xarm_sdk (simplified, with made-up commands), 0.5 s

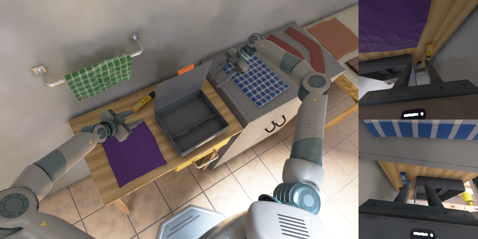R 681 -412 91, 1 67 -74, -100 3 1, 46. L 681 34 103, 29 -73 -62, 96 26 14, 46. Base. Camera 200 199 1054, 35 -31 -89, -51 -85 9
right.set_servo_cartesian([681.2, -411.7, 91.5, 179.3, 42.2, -92.2])
right.set_gripper_position(308)
left.set_servo_cartesian([681.4, 34.1, 103.2, 166.9, 50.5, 95.0])
left.set_gripper_position(306)
base.move(0.0, 0.0, 0.0)

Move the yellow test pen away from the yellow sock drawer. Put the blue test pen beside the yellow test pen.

right.set_servo_cartesian([755.9, -352.3, 59.1, 179.9, 41.8, -92.0])
left.set_servo_cartesian([776.4, 0.5, 62.3, 167.4, 51.2, 96.7])
